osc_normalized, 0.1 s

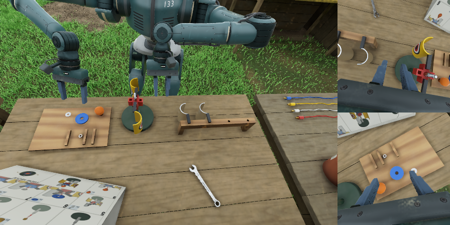R 477 -264 933, 47 -4 -88, -9 -100 -1, 74. L 438 78 989, 47 8 -88, 17 -99 0, 32. Base. Camera 833 96 1462, -55 3 -84, -9 99 10

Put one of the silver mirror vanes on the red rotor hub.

[0.000, 0.000, 0.000, 0.000, 0.000, 0.000, -0.34, 0.035, 0.126, -0.047, 0.000, 0.000, 0.000, 0.42, 0.000, 0.000, 0.000]
